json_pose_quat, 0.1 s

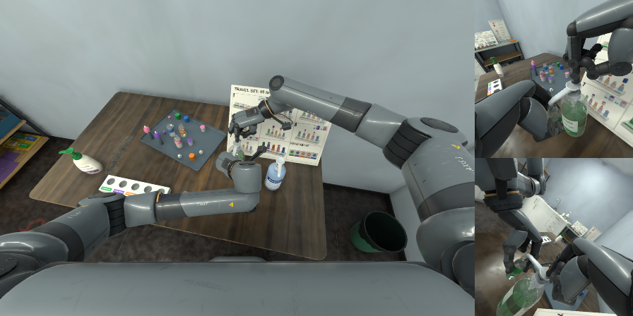R 560 -1 185, -5 31 -95, -17 93 32, 0, tips 24 44 81, 23 47 124, 6 44 75, -13 40 67. L 491 13 123, 40 -22 -89, -50 -86 -2, 21, tips 17 -27 123, 25 -63 125, 6 -65 124, -14 -43 56. Base. Head 0 57. Camera 118 0 727, 55 0 -84, 0 -100 0
{"right": {"position": [0.560, -0.001, 0.185], "rotation": [0.013, 0.086, -0.983, -0.160], "gripper": 0.000, "thumb": [0.024, 0.044, 0.081], "index": [0.023, 0.047, 0.124], "middle": [0.006, 0.044, 0.075], "ring": [-0.013, 0.040, 0.067]}, "left": {"position": [0.491, 0.013, 0.123], "rotation": [0.053, 0.938, -0.256, 0.227], "gripper": 0.021, "thumb": [0.017, -0.027, 0.123], "index": [0.025, -0.063, 0.125], "middle": [0.006, -0.065, 0.124], "ring": [-0.014, -0.043, 0.056]}, "base": [0.000, 0.000, 0.000], "head": [-0.002, 0.994]}

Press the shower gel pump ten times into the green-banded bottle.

{"right": {"position": [0.560, -0.002, 0.184], "rotation": [0.013, 0.087, -0.984, -0.156], "index": [0.024, 0.047, 0.124], "ring": [-0.013, 0.041, 0.067]}, "left": {"position": [0.492, 0.013, 0.122], "rotation": [0.054, 0.939, -0.255, 0.226], "gripper": 0.006, "thumb": [0.019, -0.048, 0.117], "index": [0.024, -0.051, 0.121], "middle": [0.006, -0.056, 0.121], "ring": [-0.013, -0.043, 0.056]}}
